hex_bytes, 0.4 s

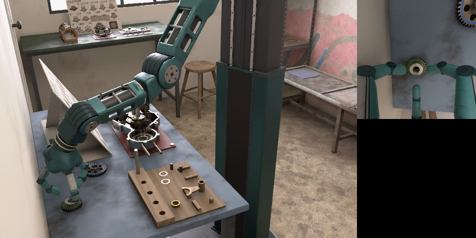R -318 610 820, 0 100 0, 100 0 2, 48, tips 0 -32 137, 28 16 137, -28 16 137. Base. Camera 1451, -1 43 90, 100 3 0

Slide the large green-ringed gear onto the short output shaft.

7F87FF96D800800800B808007EF80D80080080080D7F17F7800800800
